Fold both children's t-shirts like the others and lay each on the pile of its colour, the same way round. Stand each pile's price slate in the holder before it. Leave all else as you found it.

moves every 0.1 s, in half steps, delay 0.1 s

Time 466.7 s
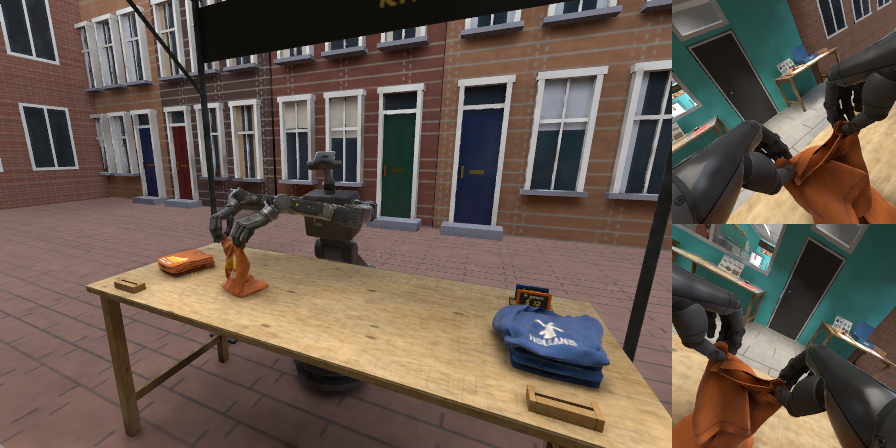C513 R384584545503591460453466419000t516543622i521557625m504556625r488552622l472554609e367559659 L406585527461592492566534567004t516461623i521443625m504441625r488441621l472445609e516566570

R480502473495500505500 L478504471495500505500t500494498
R484512473495500503500 L480514473495500503500
R485518476 L483520475t500494498
R485522480496500501500 L485524476497500504500
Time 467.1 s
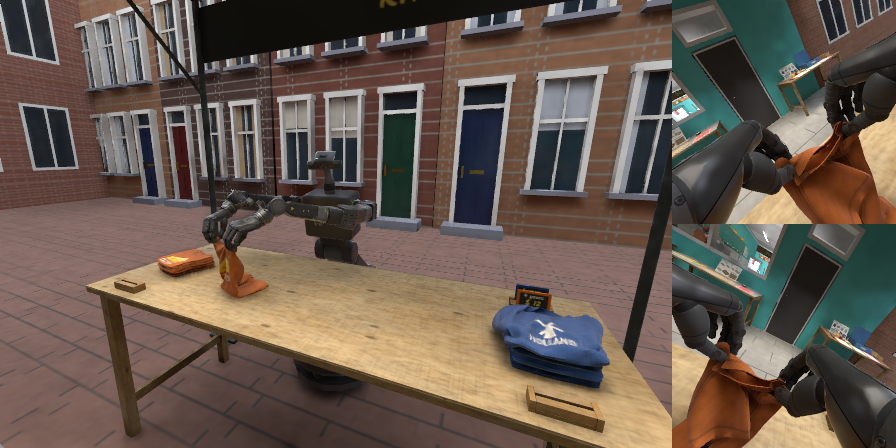C513 R379587539501590457454462420000t516543622i521557625m504556625r488552622l472554609e368561656 L401588520459591490566537565003t516460623i521443625m504442625r488441621l472445609e509568572

R486524482495500503500 L487528480497500504500l500501500
R490526484 L488532482
R492528485 L490530484496498501500
R491530489498500502500 L492532485
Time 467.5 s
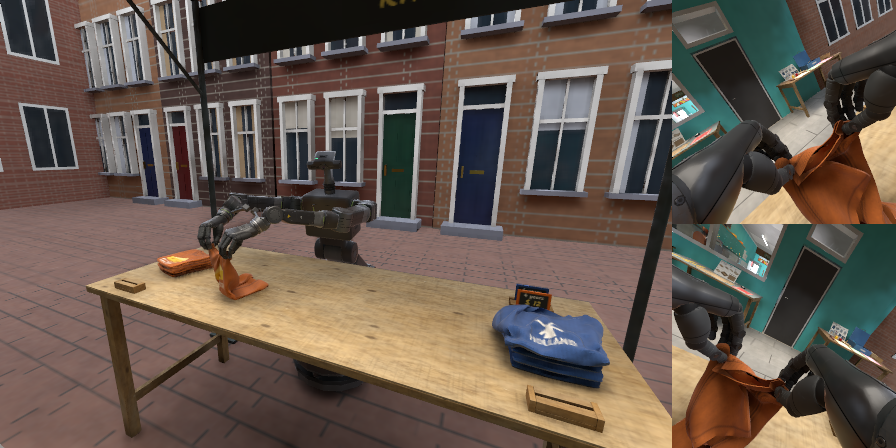C513 R377593535500590456455460420000t516543622i521557625m504556625r488552622l472554609e369565654 L398595516457590488565539565003t516460623i521443625m504442625r488441621l472446609e504572574

R495524491 L495526491498500502500
hold
hold
R504496503 L504496503
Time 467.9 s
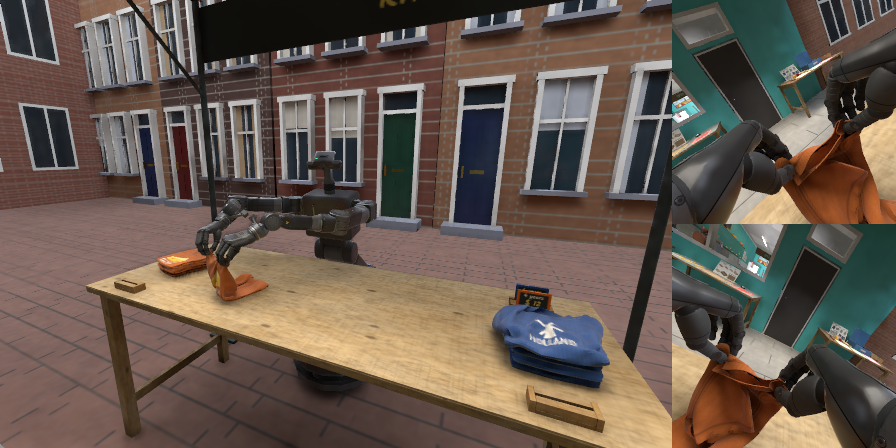C513 R376595534500589455455460420000t516543622i521557625m504556625r488552622l472554609e369567653 L397598515457589488565540565003t516460623i521443625m504442625r488441621l472446609e503574575

hold
hold
hold
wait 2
R500494498498500502500 L502494500498500502500
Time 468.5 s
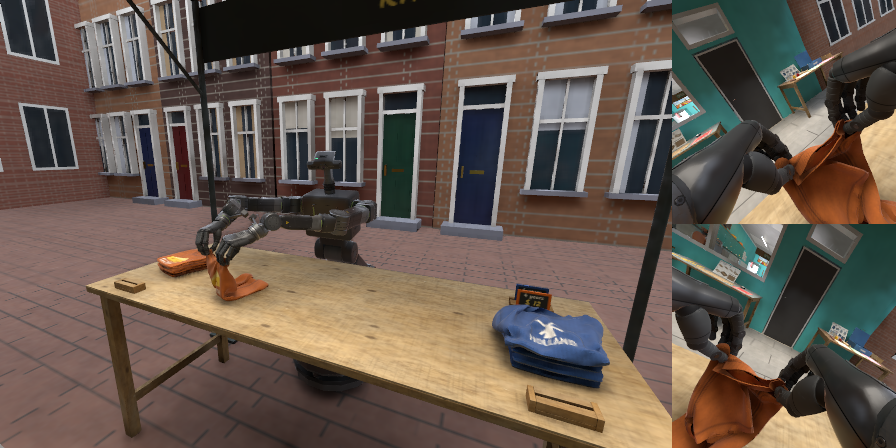C513 R376596534500589455455460421000t516543622i521557625m504556625r488552622l472554609e369567653 L397598515457589488565540565003t516460623i521443625m504442625r488441621l472446609e502574575

R497490494495500503500e503496496 L500492498495500503500
R493488491495500505500e505494493 L498492498493500505500e498498502
R491486489493502507500 L499490496493500507500
R491482489491502507500 L497486494491500507500
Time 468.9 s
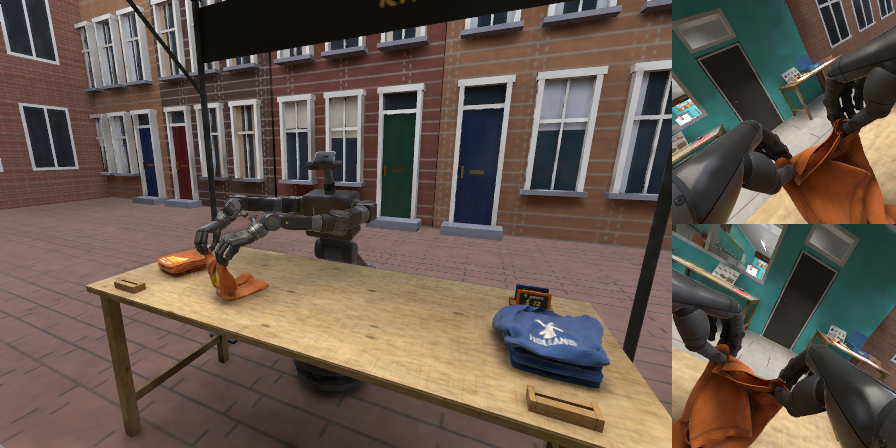C513 R374594532497587452456455422000t516543622i521557625m504556625r488552622l472554609e369566652 L396596514454587484564545563003t516460623i521443625m504442625r488441621l472446609e502573575

R491486489491500507500 L497490494491500507500
R490484486491500507500 L495490495491500507500
R490484484491500507500 L497488494491500509500
R490482484491500507500 L497488492491500509500
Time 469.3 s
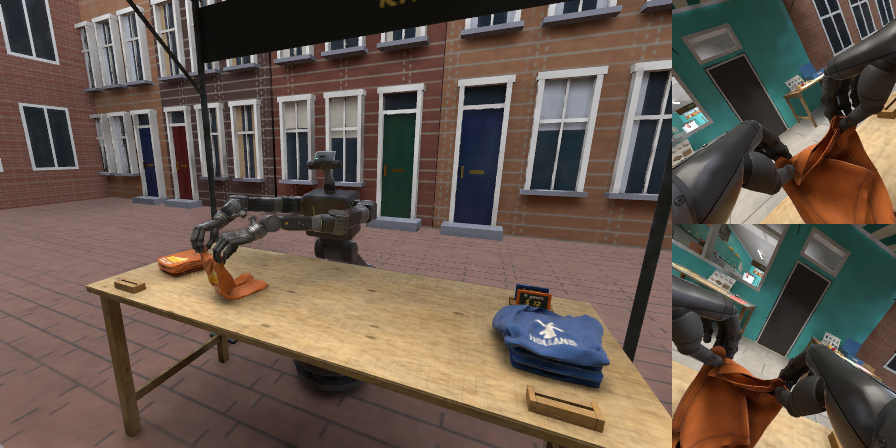C513 R372591529493585447457449425000t516543622i521557625m504556625r488552622l472554609e370567651 L394595512451585480562550560003t516460623i521443625m504442625r488441621l472446609e502574575

R490482486491500507500 L497488492491500509500
R491480489491500507500 L497488494491500507500
R493482489491500507500 L497490495491500507500
R495484491491500507500 L499490496493500505500
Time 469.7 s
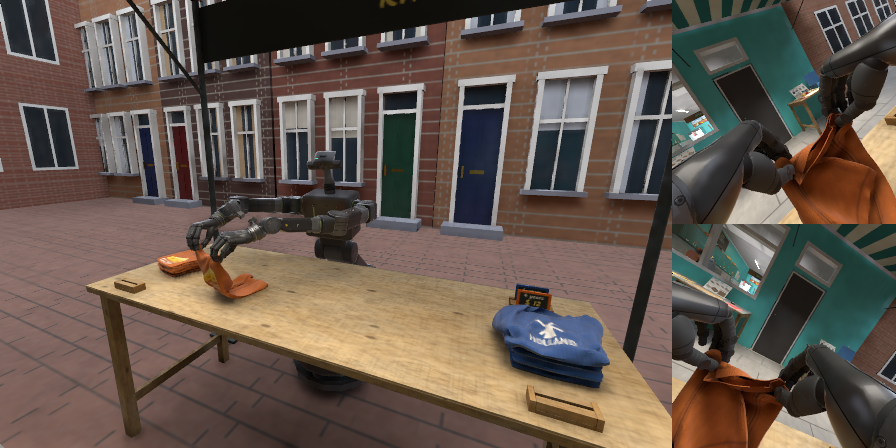C513 R369588526489580441460442429000t516543622i521557625m504556625r488552622l472554609e371568650 L393592510446580474559558556003t516460623i521443625m504442625r488441621l472446609e500575576

R495488491493500505500 L500492498495500505500
L502494500
hold
hold
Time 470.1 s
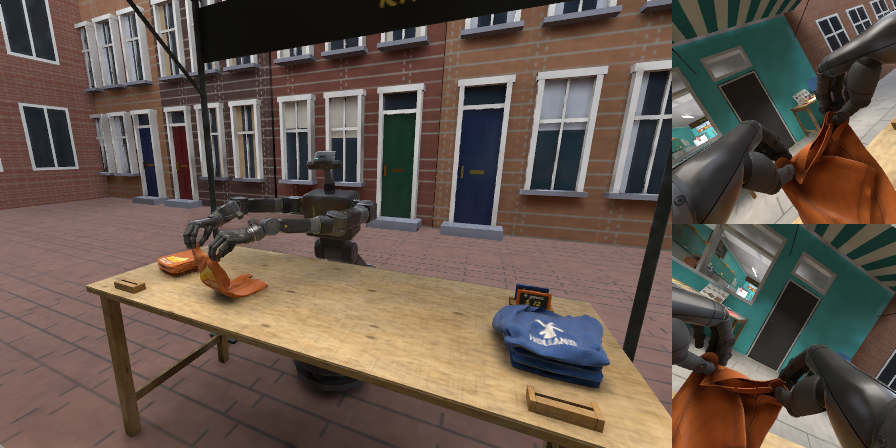C513 R368586524487578439462439430000t516543622i521557625m504556625r488552622l472554609e371568649 L392592509444578472557561555003t516460623i521443625m504442625r488441621l472446609e500576577

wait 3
L505496505
L507496505
hold
hold
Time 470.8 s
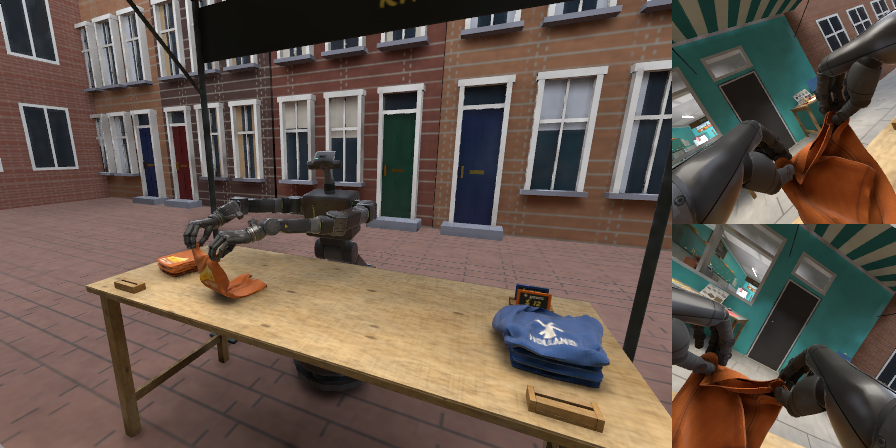C513 R368586524487578439462439430000t516543622i521557625m504556625r488552622l472554609e371568649 L392592509444578472557561555003t516460623i521443625m504442625r488441621l472446609e500576576

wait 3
R506496501 L506498503
R510496497 L512498502 B500499499
R517496494 L521498497 B501496497
R523496491500498500500 L529498494498498500500 B501494495
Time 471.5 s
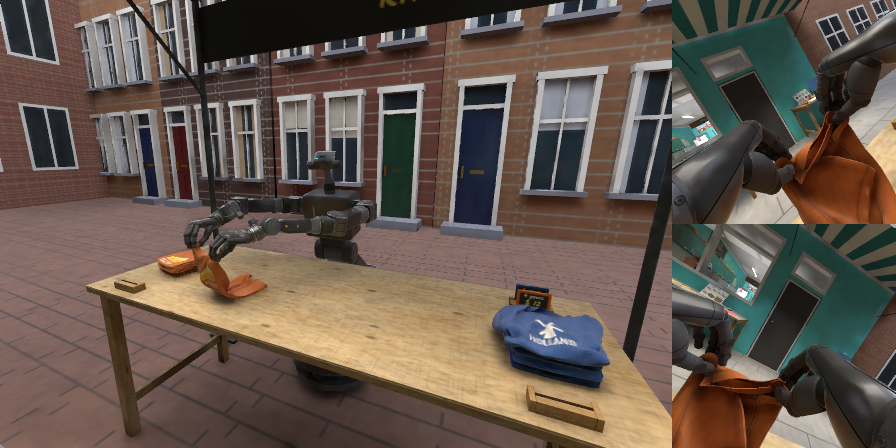C513 R368586524487578439462439430000t516543622i521557625m504556625r488552622l472554609e371568649 L393592509444578472558561555003t516460623i521443625m504442625r488441621l472446609e501576575

R530498486 L534498491500496500500 B501492494
R539498483500496500500e518492474 L540498487500496500500 B501490493
R547496480 L549496485500496500500 B502488491
R550496477500496502500 L555498481500496500500 B502487490
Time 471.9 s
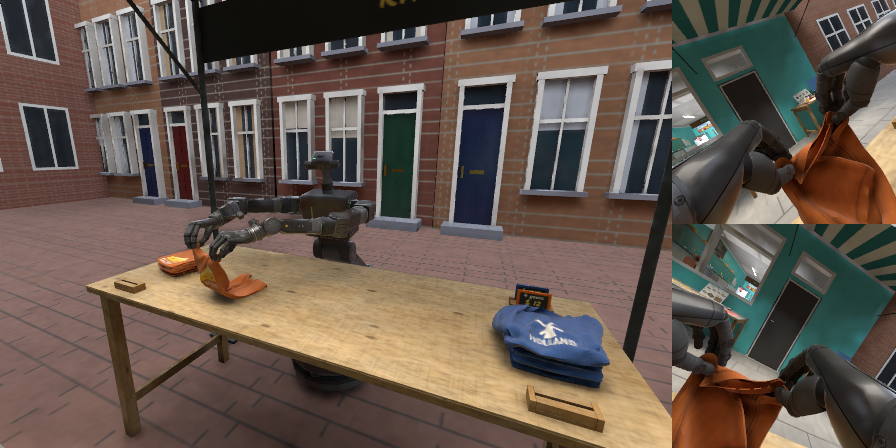C513 R368586524487578439462440430000t516543622i521557625m504556625r488552622l472554609e369567649 L393592509444578472557561555003t516460623i521443625m504442625r488441621l472446609e503577573

R556498474500496500500 L559498480500496500500e553502479 B502486489
R560498472500494500500 L564498477500496500500e555500479 B502485488
R560496472500494500500 L566494479500496500500e555502481 B503484487
R560496472 L566496477500496500500e555504485 B503484487
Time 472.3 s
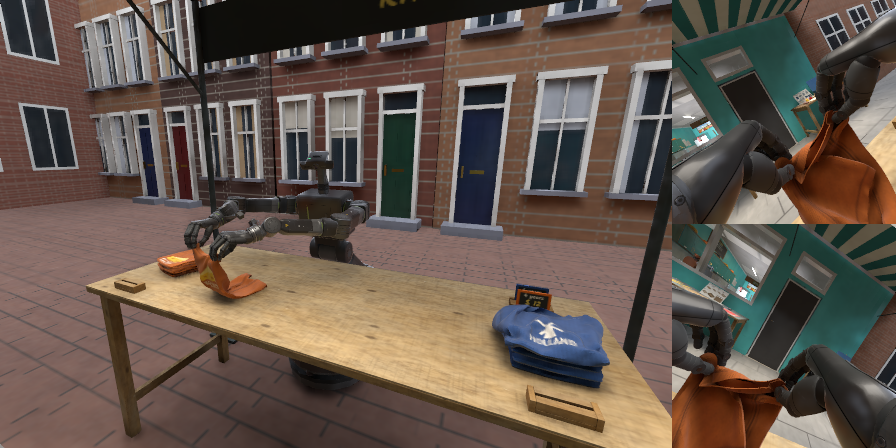C513 R368586524487578439462440430000t516543622i521557625m504556625r488552622l472554609e367568648 L393592509444578472557561555003t516460623i521443625m504442625r488441621l472446609e504577570

R563496470500496500500 L568498477500494500500e555502485 B503484488
R563498470500494500500 L566500477500494500500e552504489 B502484488
R562496472498494500500 L564498477500496500500 B502484488
R558496474498496500500 L559496480500496500500 B502485488
